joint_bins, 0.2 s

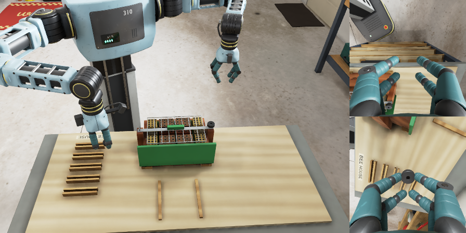R joints 98 52 -98 105 -87 87 -122, 470 -209 1033, 1 -1 -100, 100 -9 1, 19, tips 19 -17 131, 19 18 131, -19 9 127, -19 -9 127. L joints 96 86 -93 129 -88 92 107, 362 323 1038, 0 0 -100, 44 90 0, 32, tips 18 24 131, 19 -24 131, -19 -24 131, -19 24 131. Torso joints 759. Base. Camera 1101 -291 1681, -65 35 -67, 47 88 0

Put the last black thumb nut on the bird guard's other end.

127 103 129 134 129 126 97 9 128 128 128 128 128 128 128 128 128 128 128 128 128 128 128 128 129 129 128 73 128 128 128 128 128 128 128 128 128 128 128 128 127 128 128 128
